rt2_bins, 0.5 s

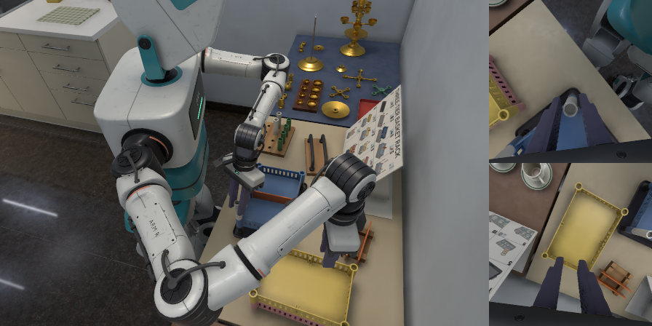R 450 -359 320, 0 1 -100, 0 100 1, 24. L 233 -114 154, -17 -17 -97, -70 72 0, 30. Base. Camera 316 -692 969, -6 68 -73, 100 3 -5

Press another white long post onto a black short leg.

0 128 128 128 128 128 128 208 132 140 175 131 124 128 196 128 128 128
